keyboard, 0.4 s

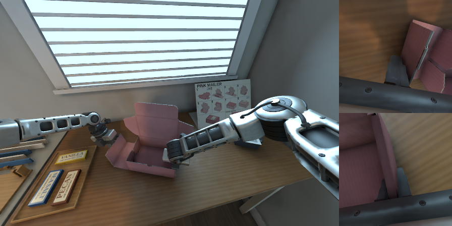R 36 526 310, 6 93 36, 99 0 -17, 9. L -284 510 366, 28 96 -5, 95 -28 -15, 0. Base. Camera 546, 0 59 80, 100 0 0

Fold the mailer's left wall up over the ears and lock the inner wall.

R> x1 L> d7 f20 s2 i3 j15
